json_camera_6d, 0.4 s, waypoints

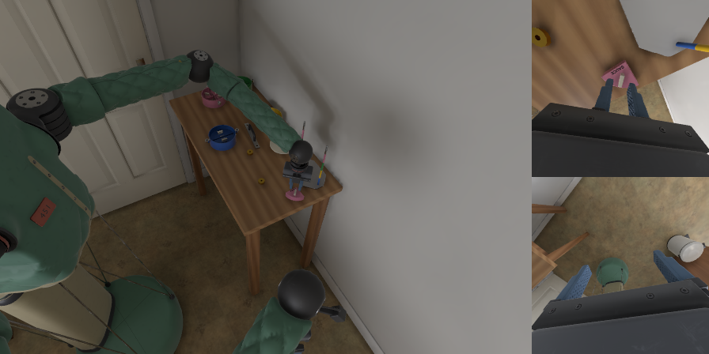R 61 347 755, -2 63 78, 6 78 -63, 110. L 124 39 1330, -2 62 78, 97 19 -13, 26. Base. Camera 1129, 2 -63 -78
{"right": {"position": [0.061, 0.347, 0.755], "rotation": [0.998, -0.035, 0.056, 0.063, 0.778, -0.625], "gripper": 0.110}, "left": {"position": [0.124, 0.039, 1.330], "rotation": [0.235, -0.756, 0.611, 0.972, 0.194, -0.134], "gripper": 0.026}, "base": [0.000, 0.000, 0.000]}

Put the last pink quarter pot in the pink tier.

{"right": {"position": [0.061, 0.346, 0.755], "rotation": [0.998, -0.036, 0.056, 0.063, 0.777, -0.626], "gripper": 0.110}, "left": {"position": [0.125, 0.045, 1.331], "rotation": [0.234, -0.759, 0.607, 0.972, 0.191, -0.137], "gripper": 0.026}, "base": [0.000, 0.000, -0.001]}
